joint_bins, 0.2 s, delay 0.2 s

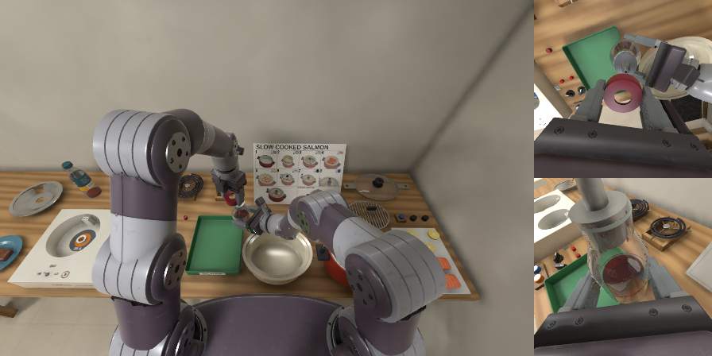R joints -22 22 82 58 137 49 14, 464 97 163, 48 75 -46, 84 -54 -1, 69. L joints -11 27 -1 109 0 44 162, 443 114 315, 0 0 -100, -50 -87 0, 53. Torso joints 877. Base. Head 0 49. Camera 21 1 891, 66 0 -75, 0 -100 0

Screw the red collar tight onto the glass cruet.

128 128 128 128 128 128 128 159 127 134 131 125 128 122 129 127 128 128 128 128 128 128
